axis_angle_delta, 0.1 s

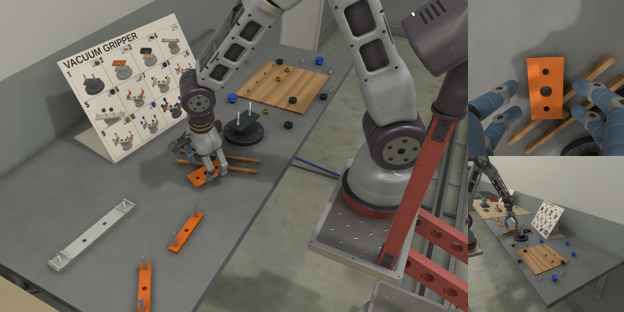R 708 144 40, 5 -15 -99, 89 -44 11, 64, tips 18 -40 147, 18 40 147, -18 40 147, -18 -40 147. Base. Camera 270 809 750, 36 -67 -65, -88 -47 0

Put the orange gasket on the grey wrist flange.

position: 0.1 -0.2 -1.3; rotation: 0.23 -0.95 0.21 0.2; gripper: 5.5; thumb: 0.0 0.5 0.0; index: 0.0 -0.5 0.0; middle: 0.0 -0.5 0.0; ring: 0.0 0.5 0.0
base: 0.0 0.0 0.0
